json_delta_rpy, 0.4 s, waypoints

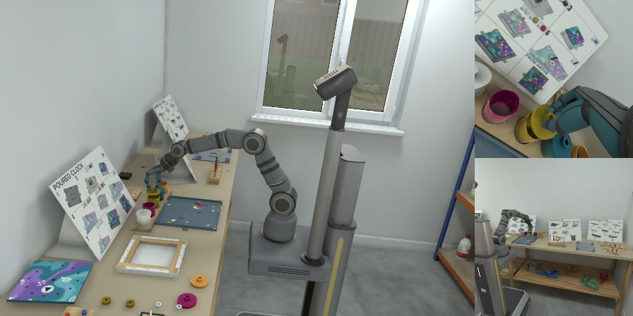R 603 -76 922, 0 1 -100, 99 -14 0, 12, tips 13 30 105, 18 54 106, 4 55 105. Base. Camera 228 1388 1625, 2 -94 -34, -99 -6 9

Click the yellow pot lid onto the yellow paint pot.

{"arm": {"position": {"x": -4.0, "y": 4.5, "z": -17.0}, "grip": 0.00, "thumb": {"thumb_x": 1.4, "thumb_y": 11.9, "thumb_z": -3.5}, "index": {"index_x": -0.6, "index_y": -8.4, "index_z": -2.3}, "middle": {"middle_x": 0.2, "middle_y": -3.9, "middle_z": -1.2}}}
